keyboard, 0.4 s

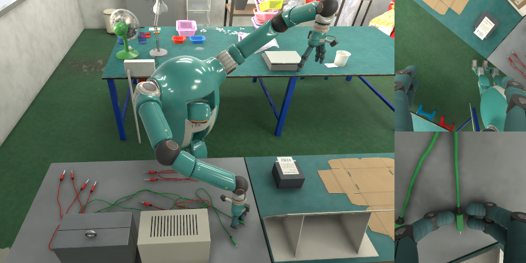R 201 1052 629, 11 99 -6, 50 -1 87, 15, tips 0 -17 130, 12 16 130, -12 16 131. L 501 531 1080, 0 100 0, -79 0 -61, 126, tips 0 75 145, 12 -74 147, -12 -74 147. Base. Camera 1052, 1 65 76, 100 -2 0

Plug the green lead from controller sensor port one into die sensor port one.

R> x12 thumb 0 2 0 index 0 -5 0 middle 0 -3 0
